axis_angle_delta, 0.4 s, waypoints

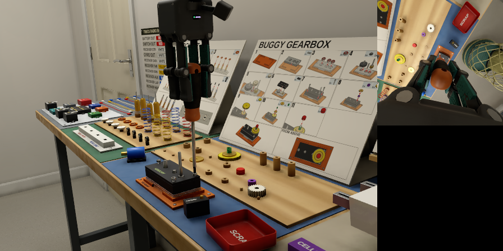R 713 -124 197, 0 0 -100, -99 15 0, 30. Camera 213 -556 291, 73 64 -24, 65 -76 -6

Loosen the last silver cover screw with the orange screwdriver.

position: 0.1 -0.1 -0.2; rotation: 0.00 0.00 1.00 49.0; gripper: 2.1
